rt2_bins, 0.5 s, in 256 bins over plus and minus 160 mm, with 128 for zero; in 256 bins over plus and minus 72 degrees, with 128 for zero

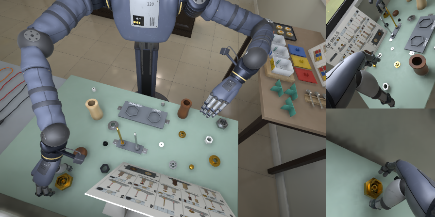R 741 -284 46, 0 0 -100, 87 -49 0, 71, tips 15 4 124, 24 90 126, 6 90 125, -10 40 66, -21 39 60. L 471 298 196, 0 0 -100, -64 77 0, 96, tips 15 12 123, 21 -106 124, 4 -106 125, -13 -107 122, -28 -104 102. Base. Camera 847 41 711, -55 8 -83, 1 100 9

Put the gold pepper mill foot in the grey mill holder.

0 128 129 110 128 128 128 110 128 137 128 128 123 128 128 122 128 128 128 127 128 128 128 128 128 128 128 128 128 0 128 128 128 128 128 128 128 128 128 128 128 128 128 128 128 128 128 128
